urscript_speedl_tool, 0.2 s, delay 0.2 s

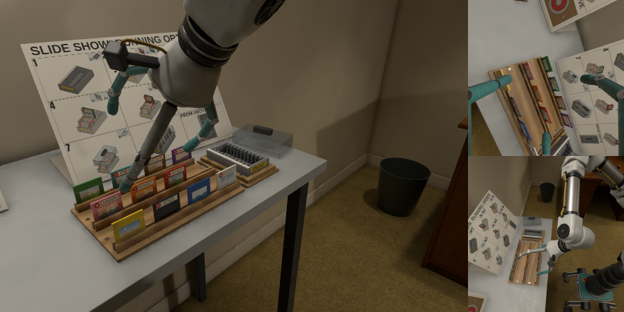R -135 204 441, -50 76 41, 17 -39 91, 134, tips 0 -73 200, 64 37 200, -63 37 200. Base. Camera 350, 0 45 89, 100 0 0

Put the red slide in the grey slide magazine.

speedl(in_tool([-0.012, 0.060, 0.025, -0.04, 0.00, 1.61]), a=5)
rq_move(107)
set_thumb([0.000, 0.036, 0.000])
set_index([-0.032, -0.014, 0.000])
set_middle([0.033, -0.014, 0.000])
set_base([0.000, 0.000, 0.00])
